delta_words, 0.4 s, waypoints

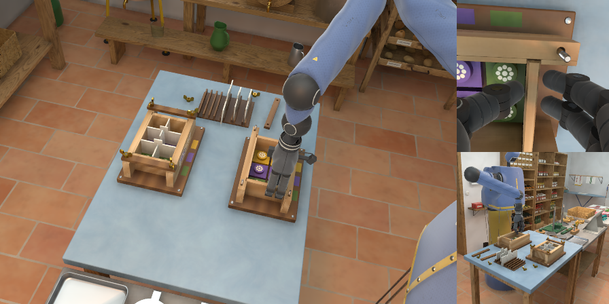R 233 1035 784, -4 100 -3, -21 -4 -98, 18, tips 0 -21 177, 15 19 178, -15 20 179. Base. Camera 1108, 7 75 66, 100 -9 0

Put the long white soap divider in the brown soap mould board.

R left 4 up 22 away 9 cw 2 open 1t500499500i500500500m500500499
